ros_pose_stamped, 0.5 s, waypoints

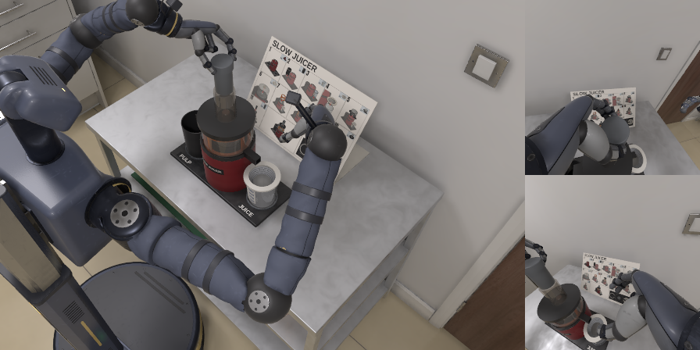R 453 -367 422, 0 65 -76, 100 0 0, 69, tips 15 5 124, 24 89 125, 6 89 125, -10 40 66, -21 39 60. L 490 -117 454, -5 -66 -75, -100 5 3, 48, tips 15 -13 124, 24 -75 125, 7 -78 125, -10 -43 56, -22 -41 51. Base. Camera -186 -764 1245, 47 36 -80, 62 -79 1
right_pose: {position: {x: 0.4530, y: -0.3665, z: 0.4216}, orientation: {x: -0.663, y: -0.665, z: -0.244, w: 0.242}}
right_gripper: {position: 0.0685}
right_thumb: {thumb_x: 0.0149, thumb_y: 0.0051, thumb_z: 0.1242}
right_index: {index_x: 0.0241, index_y: 0.0886, index_z: 0.1252}
right_middle: {middle_x: 0.0063, middle_y: 0.0886, middle_z: 0.1254}
right_ring: {ring_x: -0.0097, ring_y: 0.0400, ring_z: 0.0662}
right_little: {little_x: -0.0211, little_y: 0.0388, little_z: 0.0596}
left_pose: {position: {x: 0.4902, y: -0.1168, z: 0.4539}, orientation: {x: 0.648, y: -0.675, z: 0.234, w: 0.264}}
left_gripper: {position: 0.0485}
left_thumb: {thumb_x: 0.0151, thumb_y: -0.0131, thumb_z: 0.1245}
left_index: {index_x: 0.0242, index_y: -0.0755, index_z: 0.1253}
left_middle: {middle_x: 0.0066, middle_y: -0.0777, middle_z: 0.1252}
left_ring: {ring_x: -0.0097, ring_y: -0.0432, ring_z: 0.0555}
left_little: {little_x: -0.0220, little_y: -0.0414, little_z: 0.0508}
base: {forward: 0.0000, left: 0.0000, turn_left: 0.000}

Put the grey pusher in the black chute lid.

right_pose: {position: {x: 0.4533, y: -0.3671, z: 0.4209}, orientation: {x: -0.663, y: -0.665, z: -0.244, w: 0.242}}
right_gripper: {position: 0.0691}
right_thumb: {thumb_x: 0.0144, thumb_y: 0.0055, thumb_z: 0.1243}
right_index: {index_x: 0.0240, index_y: 0.0887, index_z: 0.1252}
right_middle: {middle_x: 0.0071, middle_y: 0.0890, middle_z: 0.1253}
right_ring: {ring_x: -0.0098, ring_y: 0.0410, ring_z: 0.0654}
right_little: {little_x: -0.0209, little_y: 0.0387, little_z: 0.0597}
left_pose: {position: {x: 0.4902, y: -0.1168, z: 0.4089}, orientation: {x: 0.643, y: -0.676, z: 0.247, w: 0.261}}
left_gripper: {position: 0.0348}
left_thumb: {thumb_x: 0.0171, thumb_y: -0.0311, thumb_z: 0.1225}
left_index: {index_x: 0.0224, index_y: -0.0666, index_z: 0.1245}
left_middle: {middle_x: 0.0062, middle_y: -0.0693, middle_z: 0.1234}
left_ring: {ring_x: -0.0099, ring_y: -0.0426, ring_z: 0.0556}
left_little: {little_x: -0.0216, little_y: -0.0414, little_z: 0.0508}
